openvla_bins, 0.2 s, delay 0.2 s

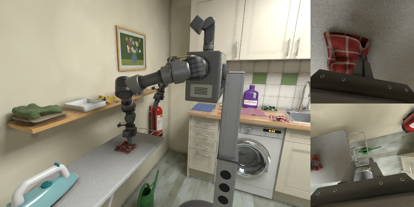R 0 22 1433, -32 89 33, 43 -18 89, 40. L -186 294 1185, -7 96 27, 47 -21 86, 3. Base. Camera 1451, -1 -97 -23

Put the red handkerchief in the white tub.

128 128 128 128 128 128 92 128 124 127 127 128 130 13 128 128 128
